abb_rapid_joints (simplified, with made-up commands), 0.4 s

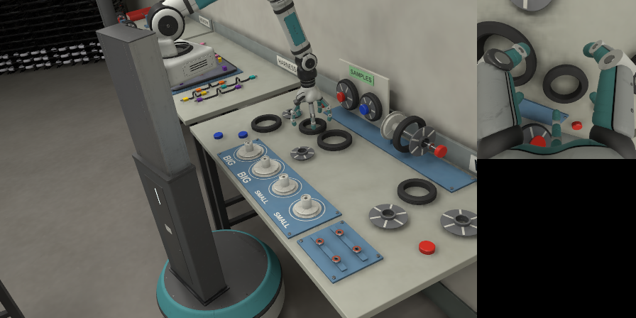R joints 23 66 97 -2 17 -72, 514 -193 81, -1 -1 -100, 63 78 -1, 134, tips 0 -75 147, 72 -23 146, 44 61 146, -45 61 146, -71 -23 147. Torso joints 932. Base. Camera -636 -1384 957, 46 72 -53, 77 -61 -17
MoveAbsJ [22.9,65.7,97.3,-1.8,17.1,-72.3], v10, fine, tool0;
g_MoveTo 134.4;
Set_thumb [0.0,-75.1,146.7];
Set_index [71.5,-23.1,146.4];
Set_middle [44.2,60.8,146.5];
Set_ring [-44.5,60.9,146.5];
Set_little [-71.1,-22.9,146.7];
Set_torso [932.1];
Set_base [0.0,0.0,0.0];

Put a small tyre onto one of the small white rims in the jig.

MoveAbsJ [18.0,70.5,90.2,-0.4,19.2,-68.4], v150, fine, tool0;
g_MoveTo 134.7;
Set_thumb [0.0,-74.5,146.7];
Set_index [72.2,-23.5,146.3];
Set_middle [43.9,60.6,146.4];
Set_ring [-44.3,60.6,146.4];
Set_little [-70.7,-22.7,146.6];
Set_base [-0.1,0.0,0.0];
